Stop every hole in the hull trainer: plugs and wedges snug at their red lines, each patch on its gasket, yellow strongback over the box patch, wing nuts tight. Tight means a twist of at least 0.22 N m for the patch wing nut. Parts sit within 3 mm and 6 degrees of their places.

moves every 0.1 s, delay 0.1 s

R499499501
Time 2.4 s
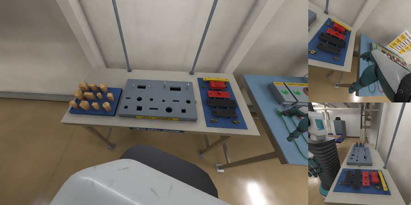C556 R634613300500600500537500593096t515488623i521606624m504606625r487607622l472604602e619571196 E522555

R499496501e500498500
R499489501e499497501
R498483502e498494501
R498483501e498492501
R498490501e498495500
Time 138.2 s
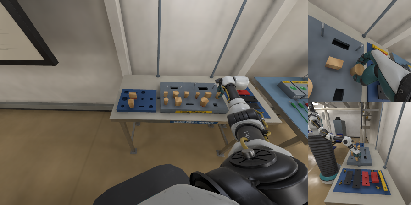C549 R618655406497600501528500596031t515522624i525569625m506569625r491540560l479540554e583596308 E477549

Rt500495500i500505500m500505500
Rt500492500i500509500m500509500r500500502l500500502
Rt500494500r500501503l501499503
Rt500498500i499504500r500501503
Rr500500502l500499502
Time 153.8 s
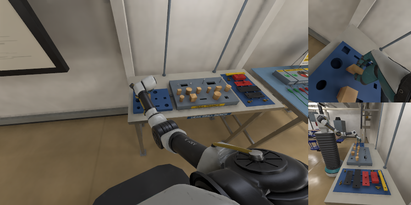C549 R485656405500600500488500599018t515527625i524558626m506560625r490540566l479539560e511612305 E477549

R500475499t501516496i499495498m499494497r500500497l501500497
R501458499t502518495i499492497m499492497
R503444498t502516495m500492496r500500497l501501497
R516445498t502516495i498490496m500491496r500500497
R538456498r500500497l500500498
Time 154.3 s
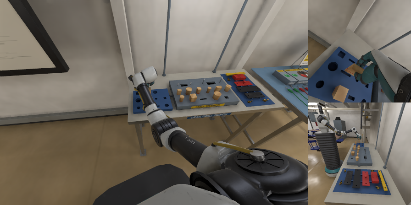C549 R488636405500600500488500599013t515530624i524558625m506559625r490540562l479540556e511610307 E477549

R557473498i498491497m499492497r500500497l500500498
R566487498
R568495498r500501497l500501498
R567498498
R566498498
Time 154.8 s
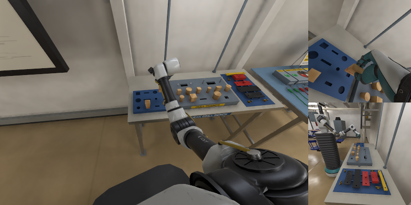C549 R520630405500600500488500599013t515530624i523559625m506559625r490541558l479541553e535614309 E477549

R566498497r500501498l500501498
R567497497
R567497498
R567498498r499502499
R567498498
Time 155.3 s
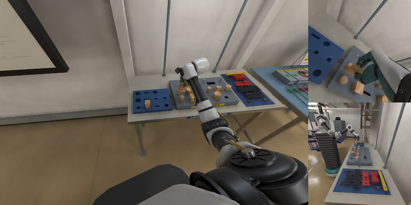C549 R554630405500600500488501599013t515530624i523559625m506559625r490542556l478542551e568609306 E477549

R566499497
R567499498
R561507498
R553519498500500500500
R536528497
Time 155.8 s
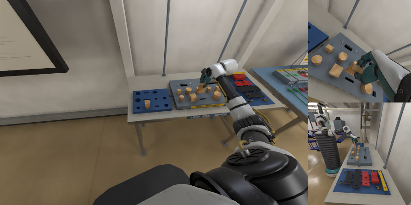C549 R587634405500600499488501599013t515530624i523559625m506559625r490543556l478542551e589597302 E477549

R517528498
R504521499
R499510499
hold
hold
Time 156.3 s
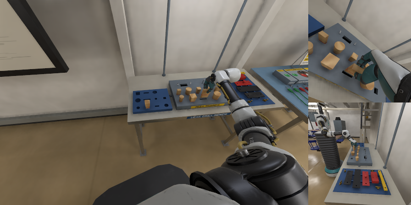C549 R591643404500600499488501599013t515530624i523559625m506559625r490543556l478542551e588599301 E477549

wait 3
R498497499
hold
Rt501516495
hold
hold
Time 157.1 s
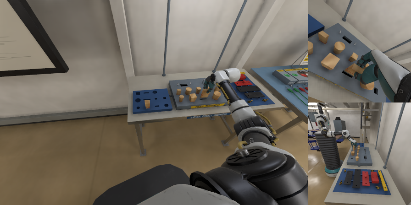C549 R591643405500600499488501599013t515530624i523559625m506559625r490543556l478542551e588599301 E477549

R499500498499500501500t502522493i498487495m500489495
R499503497498500501500t502524492
R499505497i498486494m500488494
R499505498t502524491
R499507498
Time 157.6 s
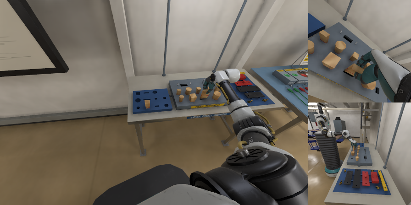C549 R591645404499600497488503599013t514530624i524558625m507559625r490543556l478542551e587600301 E477549

R499508498
R499506498
hold
hold
hold
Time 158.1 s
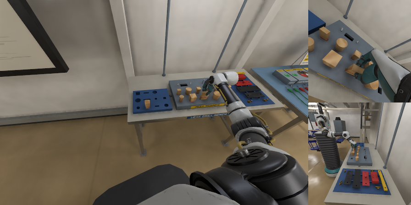C549 R591649404499600497488503599013t514530624i524557625m507559625r490543556l478542551e586601301 E477549

R499510499t504525491
R499520499
R499517499
R499505499
hold
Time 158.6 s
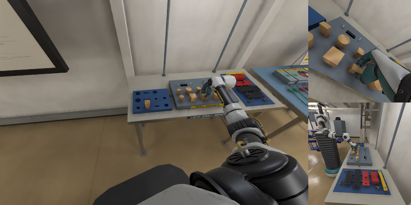C549 R591655404499600497488503599013t516530624i525558625m507558625r490543556l478542551e583603302 E477549

hold
R499497499
R499496499
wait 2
R499497499t501513497i498493498m499495498
R499498499t499500500i500499500m500499500
R499499499t500498500i500502500m500502500
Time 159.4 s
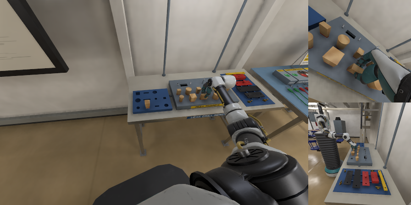C549 R591655404499600497488503599014t516529624i524558625m507558625r490543556l478542551e583603302 E477549

Rt500497500i500504500m500504500
Rt500491500i501512500m500513500r500499502l500499501
Rt500491500i500512500r501496504l501497503
Rt500496500i499508500m499507500r500499505l500499504
R499498498t500501500r500499503l500499503
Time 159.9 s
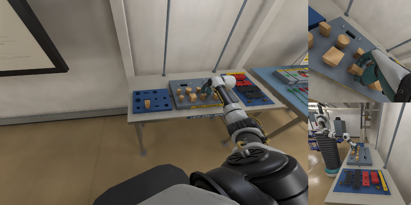C549 R591655404499600497488502599036t516520625i525570625m507571625r490541559l478540553e583603302 E477549

Rr500501504l501500505
R498491498t499490500i500511500m500511500r500500504l501499504
R496479498m500512500l501500504
R484474496500498500500r500500502l500500502
R464479493500493500500i500503500
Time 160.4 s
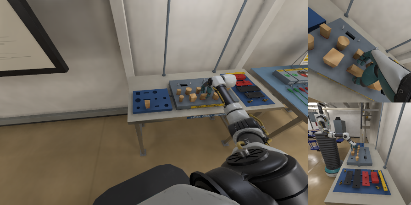C549 R590650404499600498488502599054t515512625i524581625m506582625r490541564l479539559e586602301 E477549

R447487490500487500500r500499501
R440494490501480500500r500499501
R439498490501475501500
R442498491500473501500
R444498491500472501500
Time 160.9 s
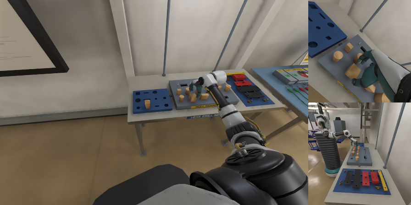C549 R563646399500600498458501591058t514510625i524583625m506583625r490540566l479539560e580608300 E477549

R447498491500471501500
R449499491500471501500
R451498491500472501500
R450498491501472500500
R451498492501472500500
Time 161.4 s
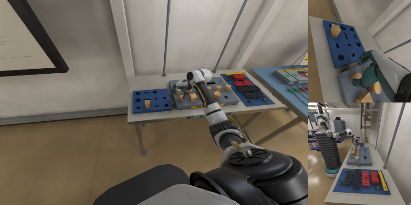C549 R537646395500600499419500558058t514510625i524583625m506583625r490540566l479539560e564611306 E477549

R449498491500472500500
R448498491500472500500
R445498490500472500500
R441498489500473501500
R441499489501476500500
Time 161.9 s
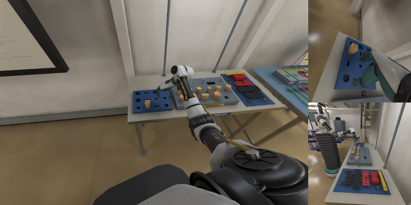C549 R510646391500600499401500511058t514510625i524583625m506583625r490540566l479539560e540609314 E477549

R445500490501481500500
R455503492500488500500
R470507494500495500500
R484508496
R494504497
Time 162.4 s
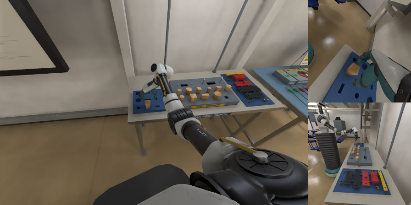C549 R488649387500600500401500487058t514510625i524583625m506583625r490540566l479539560e525606316 E477549

hold
hold
hold
R499504499t501505500i500495500m500495500
R500510499
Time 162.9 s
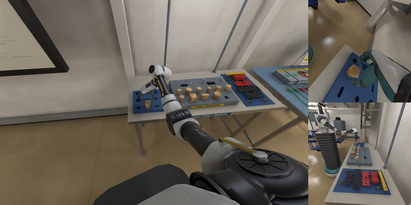C549 R487650387500600500401500488057t515511625i524583625m506583625r490540566l479539560e524606316 E477549

R500514499i500495500m500495500
R500514499t500504500i500495500m500495500
R500509499t500504500i500495500m500495500
Rt500504500i500494500m500495500
Rt500504500i500494500m500495500
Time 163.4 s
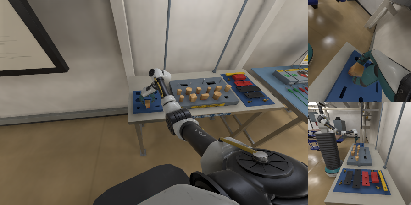C549 R487656387500600500401500488041t515518625i524574626m506574625r490540566l479539560e524606316 E477549

Rt500504500i500494500m500495500
Rt500505500i500494500m500495500
Rt500505500i500494500m500495500
Rt499500500i500499500m500495500
Rt500505499i499497499m500499499
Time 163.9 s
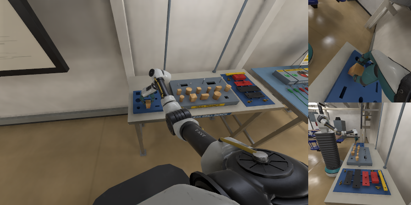C549 R487656387500600500401500488031t515522625i524567626m506567626r490540566l479539560e524606316 E477549

Rt501512497i499494498m500497498r500500498l500500498
Rt501519495i499491497m500494497r500500497l501500497
Rt501519495i499490497m500492497r500500497
R499490498r500500497l501501497
R499476498r500500497
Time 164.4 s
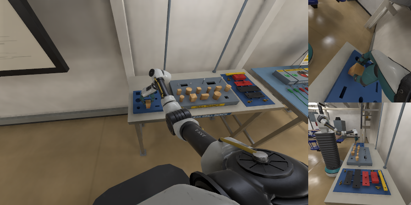C549 R487656387500600500401500488028t515524624i524566625m507567625r490540563l479539557e524606315 E477549

R508467497501504500500r500500497l500500498
R525466494500512500500t502517496r500500497l500500498
R536472491500519500500
R538479490500525500500r500501498l500501498
R534486490500528500500
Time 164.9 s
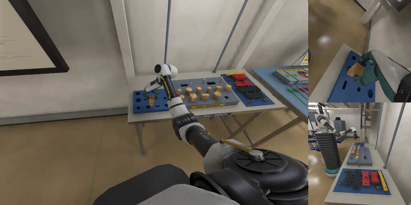C549 R497642385500600501400500507028t515523624i524566625m507567625r490540559l479540553e538614309 E477549

R530489492499529500500
R527490493500529500500r499501499l500501499
R526490493500530500500
R527490492500530500500
R528490493500529500500t503518496r500501499l500500499
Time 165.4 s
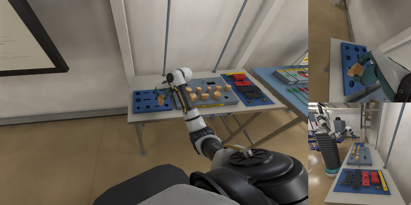C549 R513637382500600500417500556028t515523624i524566625m507567625r490542557l478542552e554621299 E477549

R529490493500529500500
R529490492500529500500
R530489492500528500500
R532488492500527500500
R531489492500522500500
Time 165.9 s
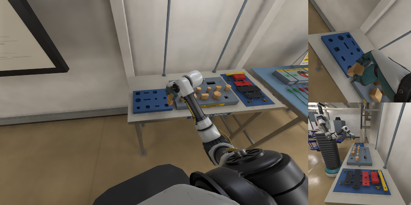C549 R528632378500600501456499590028t516523624i524566625m507567625r490542556l478542551e568621291 E477549

R527490493500514500500
R519493495500507500500
R508496497
R501498499
hold
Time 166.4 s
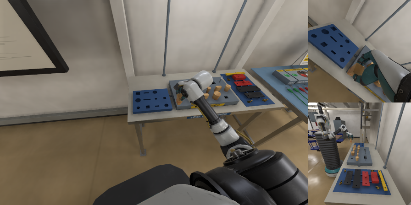C549 R538630376499600501473499596028t516523624i524566625m507567625r490542556l478542551e579616289 E477549

hold
hold
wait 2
R499499500
hold
hold
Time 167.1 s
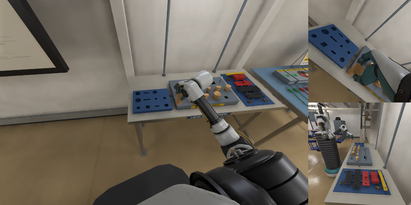C549 R539630376500600500473499596028t516523624i524566625m507567625r490542556l478542551e579616289 E477549

hold
B500499500
B501494499
B502487497
B503480495
B503473493
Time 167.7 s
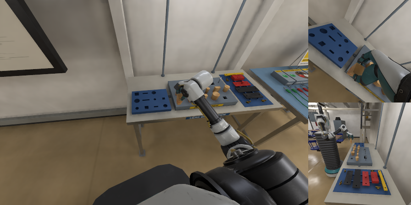C549 R539630377500600501473499596028t516523624i524566625m507567625r490542556l478542551e581616289 E477549

B504467492
B505462491
B506458490
B506454489
B506451488
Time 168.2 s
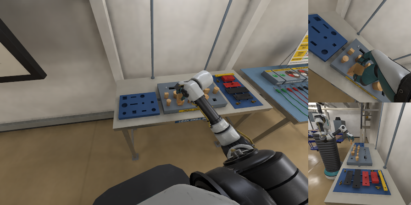C549 R539630377500600500473499596028t516523624i524566625m507567625r490542556l478542551e580616289 E477549

B506448487
B507447487
B507447487
B507446487
B506448488
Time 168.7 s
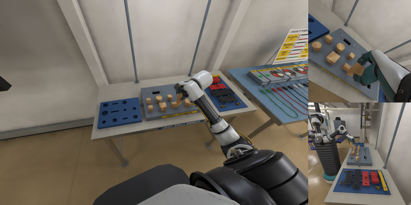C549 R539630376499600500473499596028t516523624i524566625m507567625r490542556l478542551e579616288 E477549

B506450488
B506454489
B505457490
B505462491
B504468492
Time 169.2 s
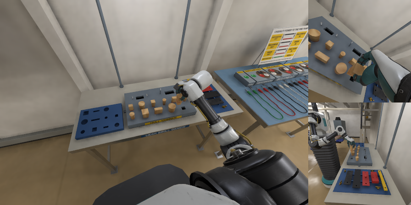C549 R538630376499600500473499596028t516523624i524566625m507567625r490542556l478542551e577617288 E477549

B503474493
B503481495
B502487497
B501493499
hold
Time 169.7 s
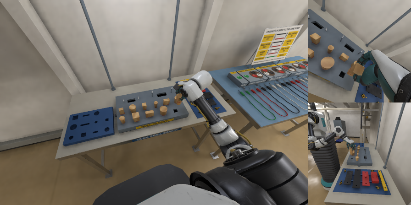C549 R538630376499600500473499596028t516523624i524566625m507567625r490542556l478542551e577617288 E477549

hold
hold
hold
hold
R497514499498500500500t501518496m499492498r500501499
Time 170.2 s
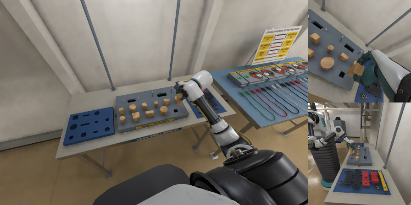C549 R539630376500600500473499596028t516523624i524566625m507567625r490542556l478542551e579616289 E477549

R494528498497501500500
R492533498497501500500
R493528498498501500500
R496516498
R499506498499500499500
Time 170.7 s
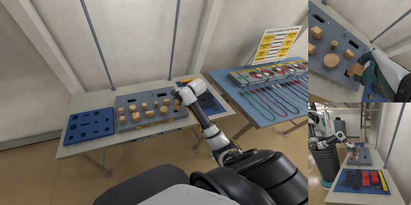C549 R536643376499600496474504597028t516523624i524566625m506567625r490543555l478542551e571623285 E477549

hold
R499498500500500500500
hold
R499498499
R499500499500500499500t502523493i498488497m499490496
R498504499501500498500t502525493i498487497m499489496
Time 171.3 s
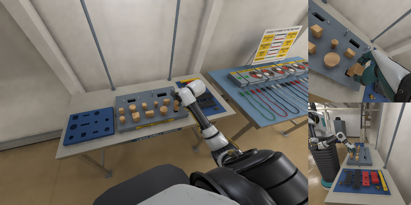C549 R536644376500600496474504597028t516523624i524566625m506567625r490543555l478542551e570623285 E477549

R498508499i498487496
R499512499i498486496
R499516500
R499522499
R499520499
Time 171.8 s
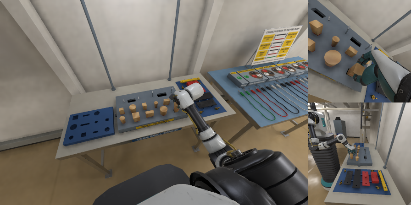C549 R536650376501600496474504597028t515524624i524566626m506567625r490543555l478542551e567626282 E477549

R499511499
hold
hold
R500498500
R500496500
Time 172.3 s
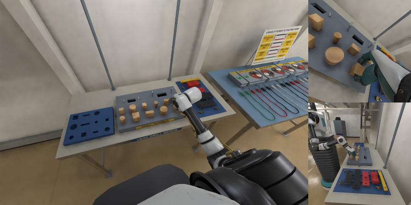C549 R536654376501600496474504597028t515524624i524566626m506567625r490543555l478542551e566626281 E477549

hold
R499496499
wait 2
R500498500t501519495i499490497m500492497
R500499499t500506499i500497499m500497499
Rt500499500i500501500m500501500
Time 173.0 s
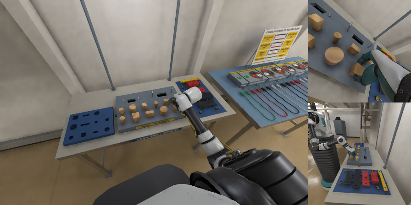C549 R536654376501600496474504597029t515523625i524567626m506567626r490543555l478542551e566626281 E477549

Rt500497500i500503500m500503500
R499499500t500495500i500505500m500505500
Rt500489499i500513499m500512499r500498504l500499504
Rt500493500i499510500m500509500r500499503l500499503
Rt500497500r500498506l501498505
